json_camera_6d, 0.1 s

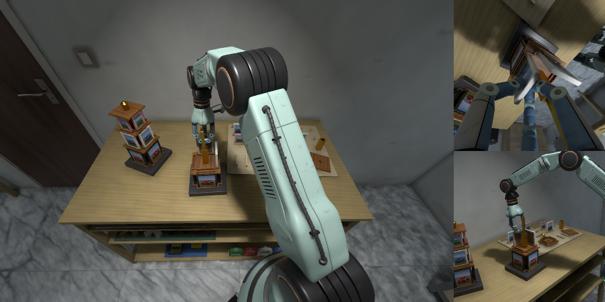R -90 -42 775, 0 82 57, 8 57 -82, 4, tips 0 -16 146, 5 4 147, -6 4 146. Base. Head -34 47. Camera 764, 0 -68 -74
{"arm": {"position": [-0.090, -0.042, 0.775], "rotation": [0.997, -0.046, 0.062, 0.077, 0.569, -0.819], "gripper": 0.004, "thumb": [0.000, -0.016, 0.146], "index": [0.005, 0.004, 0.147], "middle": [-0.006, 0.004, 0.146]}, "base": [0.000, 0.000, 0.000], "head": [-0.593, 0.826]}

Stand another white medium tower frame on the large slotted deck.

{"arm": {"position": [-0.090, -0.042, 0.775], "rotation": [0.997, -0.046, 0.062, 0.077, 0.566, -0.821], "gripper": 0.004, "thumb": [0.000, -0.017, 0.145], "index": [0.013, 0.008, 0.146], "middle": [-0.013, 0.008, 0.145]}, "base": [0.000, 0.000, 0.000], "head": [-0.592, 0.826]}
